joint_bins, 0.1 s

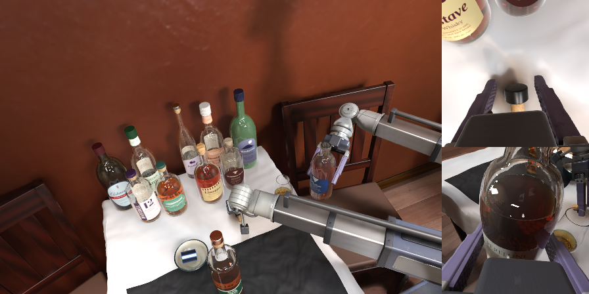R joints -24 116 147 63 -97 -93, 544 280 133, -48 76 -45, 85 53 -1, 71. L joints 41 102 112 23 -73 -55, 622 556 29, 46 -9 -88, -18 -98 0, 50. Torso joints 501. Camera 11 748 922, 71 -20 -67, -38 -92 -13

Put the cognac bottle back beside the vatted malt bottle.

128 128 128 128 128 128 195 131 126 126 144 133 117 173 128
